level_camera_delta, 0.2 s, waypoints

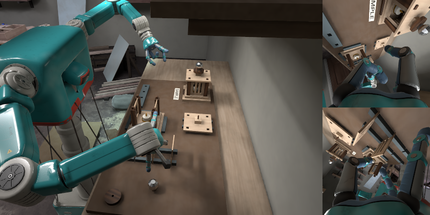R -36 527 524, 6 72 69, -99 -5 13, 28, tips 0 -20 123, 95 0 110, 0 20 123, -95 0 110. L -16 454 1019, 44 72 -53, 77 0 64, 54, tips 0 33 124, -17 0 79, 0 -33 124, -94 0 111. Camera 671, -1 59 81, 100 1 0

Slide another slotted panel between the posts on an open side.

R501509505500500500499t500500500i501500499m500500500r499500499 L500500500500500500499t500500500i500500500m500500500r497500497
